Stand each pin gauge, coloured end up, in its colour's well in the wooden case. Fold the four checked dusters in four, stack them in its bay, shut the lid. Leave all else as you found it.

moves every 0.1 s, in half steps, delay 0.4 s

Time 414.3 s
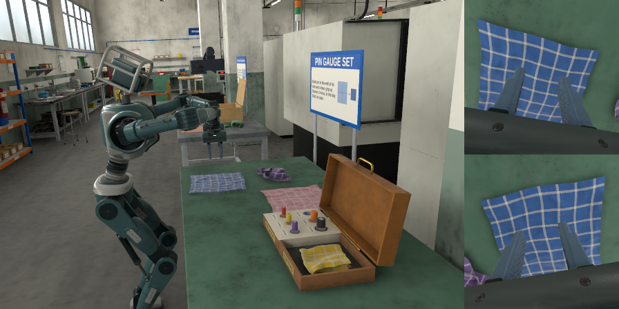C515 R474618672500600500401500490041e453556601 L468618731500600500600500510041e426560792

R502592496501502502500 L501594494500500497500
R499592496 L499594496
R501590494 L500590497
R500570497 L500568497
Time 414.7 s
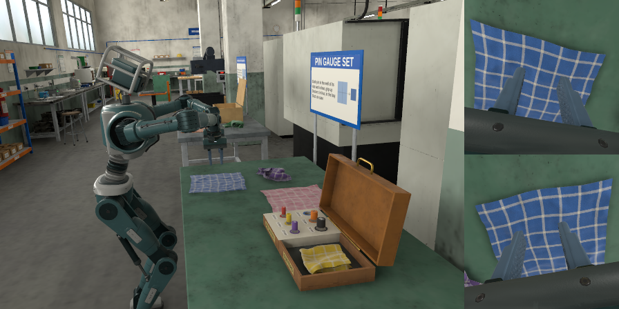C515 R474631671500600500401500490041e454561601 L468631730500600500599500510041e427565792

R500546500 L500544497
R500532500 L500532500
R500532500 L500530500
R503532500 L501530502
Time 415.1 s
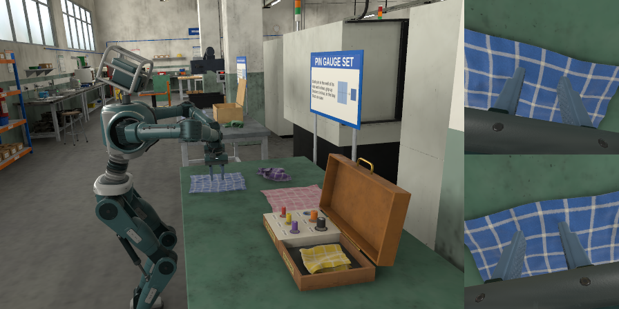C515 R474650671499600500400499490041e455570602 L468650729500600500599500510041e429574790

R500530500 L500530500
R500518500 L500518500
L500506500
hold
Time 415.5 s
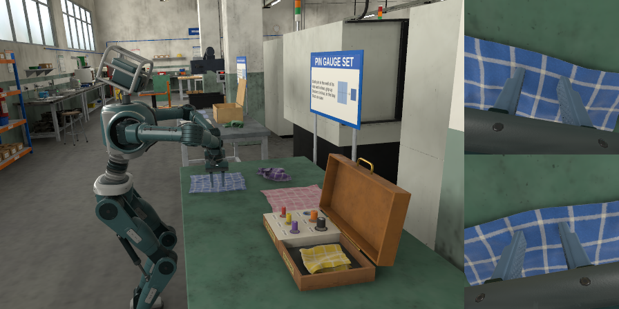C515 R474656670500600500400500490041e456574603 L468656729500600500599500510041e429578789

hold
R500502500 L500502500
R500504500 L500504500
R500506500 L500506500
R500506500 L500506500
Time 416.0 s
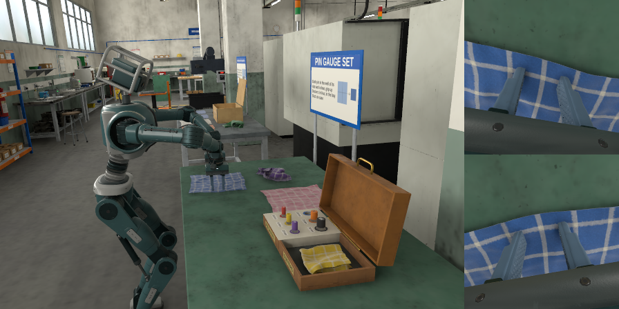C515 R474658670500600500400500490041e456575604 L468658729501600500599499510041e429579789

R500506500 L500506500
R500506500 L500506500
R500508500 L500508500
hold
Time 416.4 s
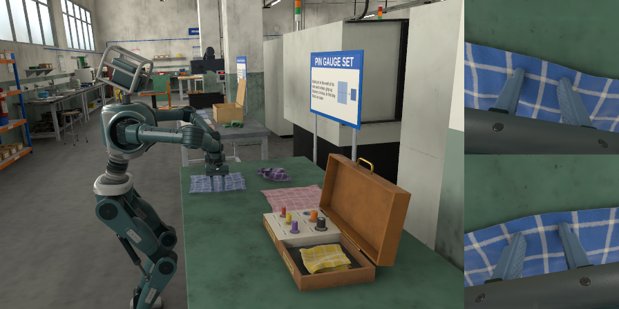C515 R474659670500600500400500490041e456576604 L468659729501600500599499510041e429580789

L500506500
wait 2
R500506500500500500490 L500506500500500500490
R500506500500500500490 L500506500500500500490
R500506500500500500490 L500506500500500500490
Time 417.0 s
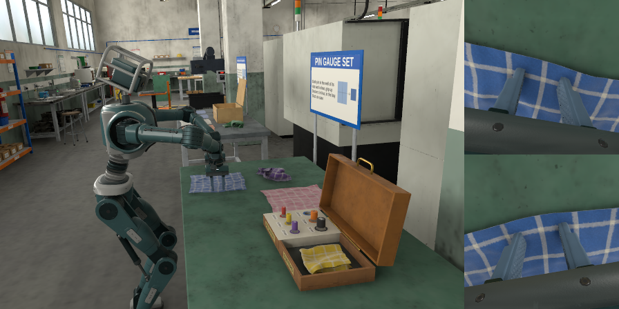C515 R474659670500600500400500490041e456576604 L468659729500600500599500510041e429580789

R499504498500500500490 L501506502500500500490
R499506498500500500490 L501506502500500500490
R500506500500500500490 L501506502500500500490
R500506500500500500490 L500506500500500500492
R502506499500500500493 L501506502502500499494
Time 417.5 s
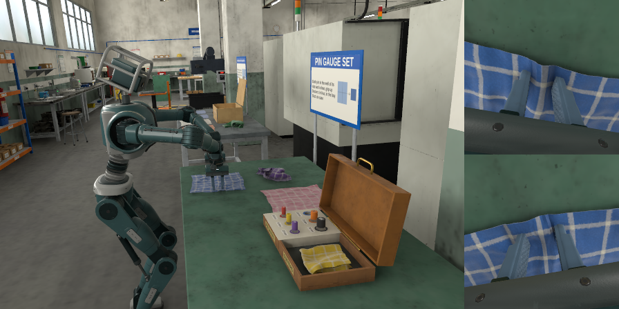C515 R474659671500600500400500490027e456576604 L468659729500600500600500510023e429580789

R500506497500500500494
L500506503
hold
hold
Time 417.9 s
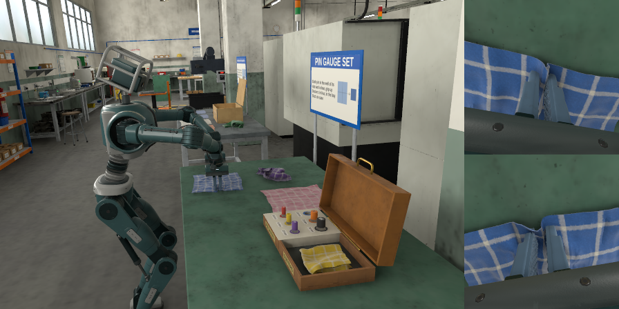C515 R474659671500600500400500490008e456576604 L468659729500600500600500510004e429580789

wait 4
R500508497
hold
hold
R500506497
L500508503
hold
L500506503
hold
hold
R500508497
hold
R500506497
L500508503
hold
L500506503
hold
hold
R500508497
hold
R500506497 L500508503
hold
hold
L500506503
hold
hold
R500508497
hold
R500506497
L500508503
hold
hold
L500506503
R500508497
hold
hold
hold
R499500496498500501500 L500500503
R499494496 L500494503500500503500
R501488494 L500486503
R500482497498500501500 L500480503
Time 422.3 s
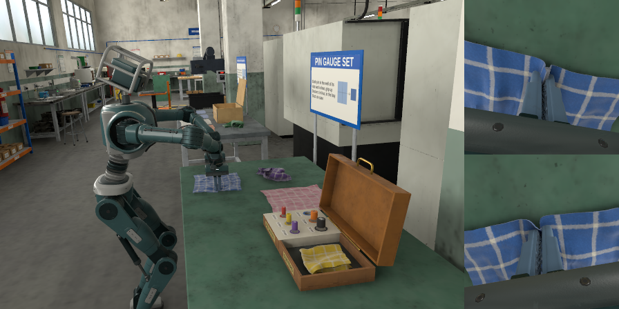C515 R474659671500600500400500490004e456576604 L468659729501600500600499510003e429580789

R504470499 L502470503
R508460501 L507460503501498502500
R510454500 L508454501
R510454500 L510452500500500500500
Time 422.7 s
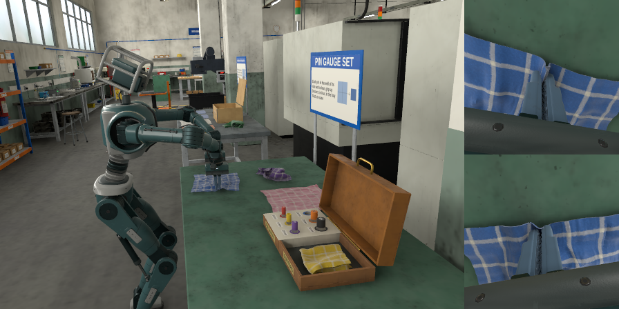C515 R474656670499600500401499490003e456575603 L468656729500600500600500510003e429579789

R510452500500500500495 L510454503
R511452502 L510454503
R518454502 L514454502500498500500
R527454503500498500500 L521452505500496500500
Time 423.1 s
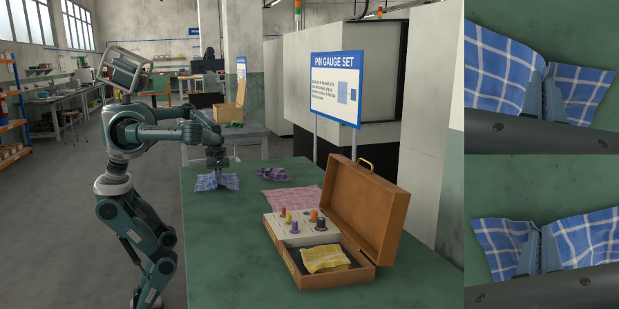C515 R476648670499600500401499490003e456571602 L470647729500600500599500510003e429574790

R529454504500496500500 L523452506
R529454504500494500500 L521454505501496502500
R529454504 L522454504
R529454504497496500500 L522454504500496500500
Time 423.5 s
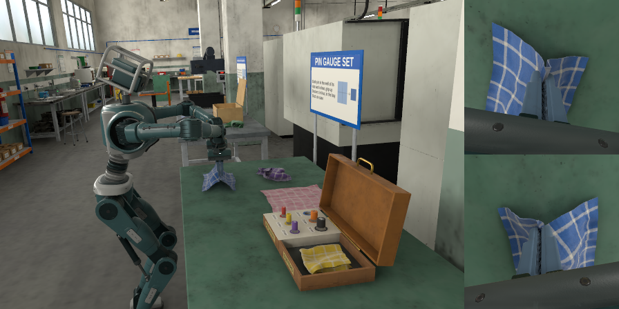C515 R480638671499600500401499490002e455566602 L473637730500600500599500511003e429570790

R529454504497496500500e501474516 L522454507
R528456505500496500500 L521456505500496500500
R518472502 L512472504
R507492500500498500500
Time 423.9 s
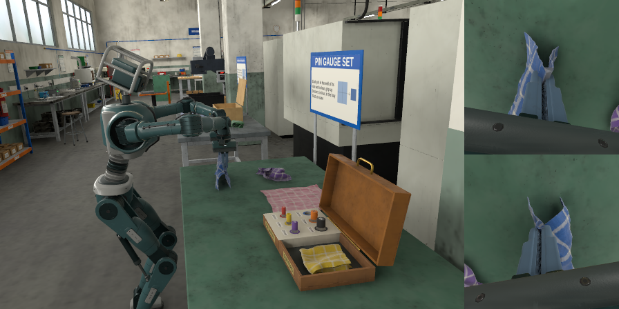C515 R486628672499600500401499486002e456563605 L478627731499600500599501514003e430566788

L501500502
hold
R499500498 L500500500
hold
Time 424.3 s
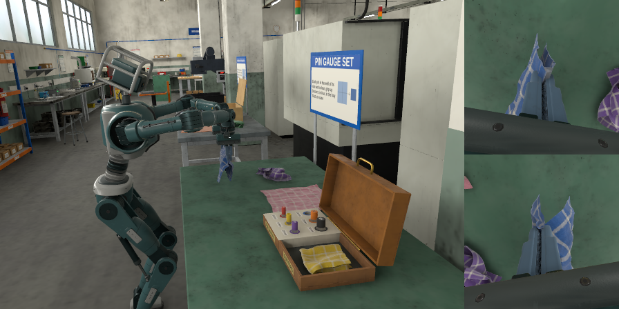C515 R490622672499600500401499484002e456560607 L481621731499600500599501516003e430563787

hold
hold
hold
R492512499 L492512499
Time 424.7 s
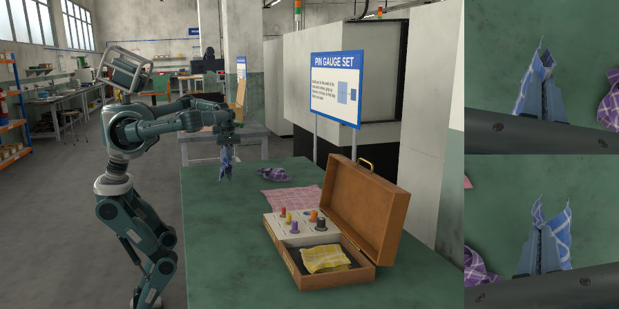C515 R490622672499600500401499484002e456560607 L481621731499600500599501516003e430563787

R482526495499500498500 L483526497502500499500
R478532496 L479532498
R478530496 L478530496500500497500e496506508
R474530494499500496500 L473530497502500496500e490502514
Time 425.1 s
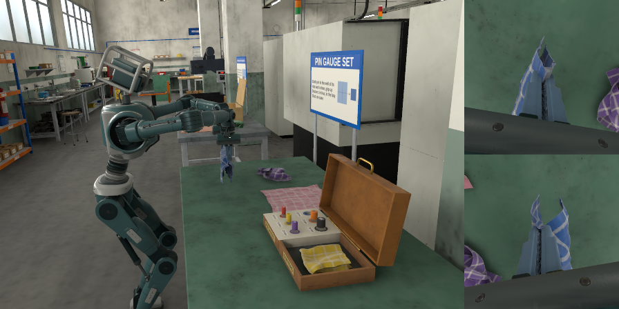C515 R489623672499600500401499484002e456560606 L480622731499600500599501516003e430564787

R471530493500500493500 L469528495501500494500
R468528493501500492500 L468528496501500492500
R467528494503500493500 L468530496501500492500
R467528494503500493500 L468530496501500492500
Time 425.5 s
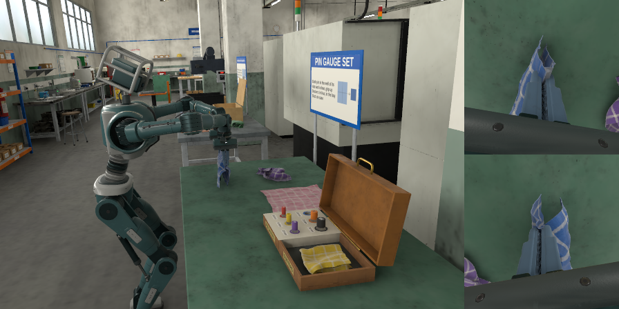C515 R483630671502600500401502484002e455562604 L474629730502600501599498515003e429565789

R468528493500500493500 L468528496503500493500
R471526493500500490500 L471526496501500492500
R474526494500500490500 L473526497502500489500
R474526494502500489500 L473526497502500489500
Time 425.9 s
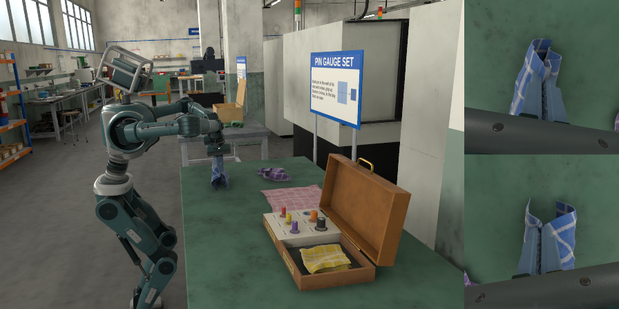C515 R477635671507600501402507484002e454564600 L468635729507600501599492515003e427567793

R474526494502500489500 L476524497502500489500
R474524494501500487500 L476524497502500489500
R475524496501500487500 L473524497502500489500
R475526496502500489500 L473526497504500488500
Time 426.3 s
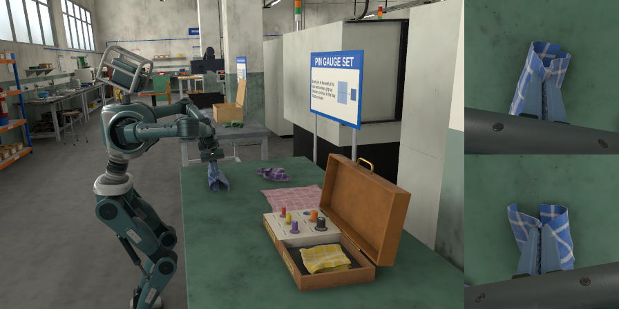C515 R471641670514599502402514484002e453566597 L462640728515599502598485515003e425569795

R475524493502500489500e500508503 L476526497504500488500
R475522493502500489500 L475524496502500489500
R474520494501500487500 L473522497502500489500
R472522495501500487500 L473520497504500488500
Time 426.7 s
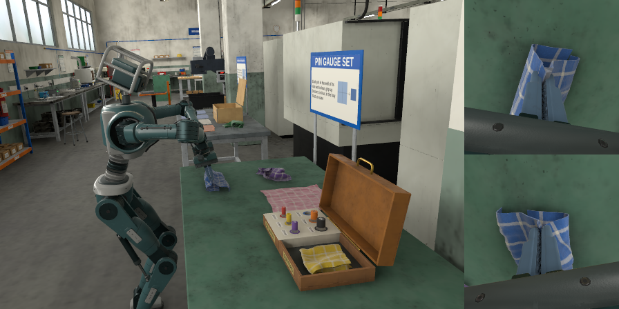C515 R465647669524597504404524484002e452569596 L456646727524597504596475515003e424572796

R474522494501500487500 L473520497504500488500
R474522494502500489500 L473520497502500489500
R474520494502500489500 L472520498502500489500
R471520493499500488500 L471520496502500489500
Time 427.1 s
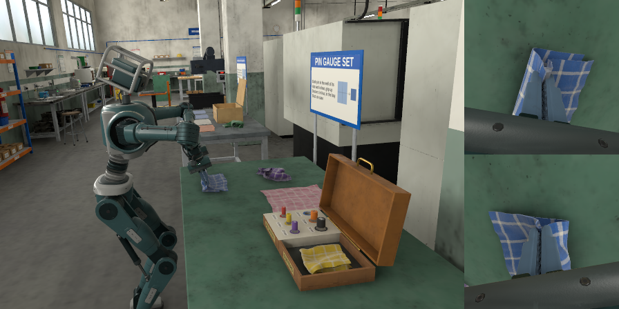C515 R459651668533594505407533485002e453572596 L450651726533594505593467514003e425576795

R469518495500502490500 L471520496503500490500e510516486
R479512495500502493500 L479512498503500493500e508510490
hold
hold
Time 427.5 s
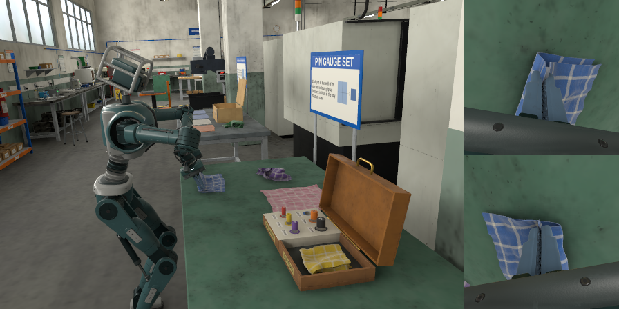C515 R454655667539592506410540485002e453577597 L445654726539592506591460514003e425580794

hold
R500500500500500500513 L501502502501500502513
hold
R500500500
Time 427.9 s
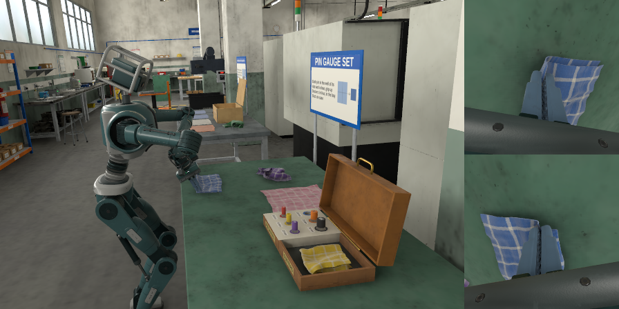C515 R451656666542590506411543486002e453579598 L442656725542590506589457514003e426582793

hold
hold
hold
R494480499497500510500 L494480499499500508500
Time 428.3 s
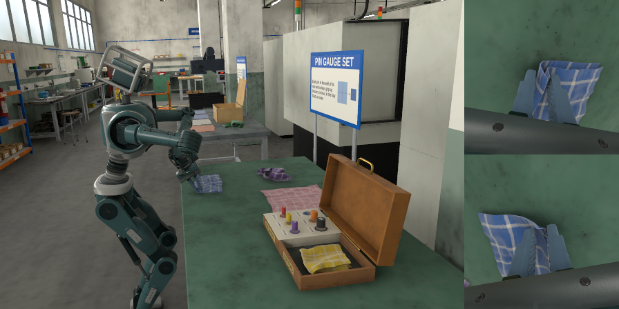C515 R451656666542590506411543486015e453579598 L443656726542591507590458514016e426582793

R489460498497500519500 L488460496497500519500
R487448499497500524500 L484450494494500523500
R486452500497498524500 L484454494496500522500
R491468501 L490470497498500514500
R498488501499500506500
R500500500
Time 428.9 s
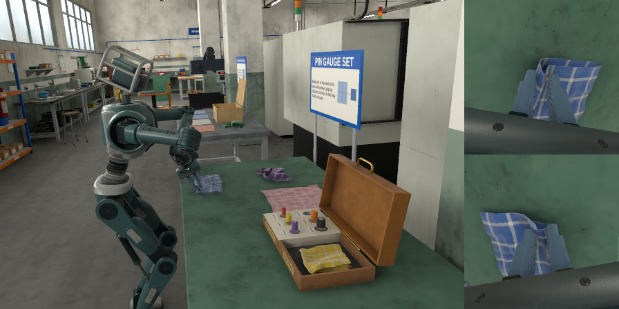C515 R450650666532595504406532485015e452573596 L441649725532595505594468514016e425576795

Re501494502
hold
hold
R500490507498486501534 L505488511501510504500
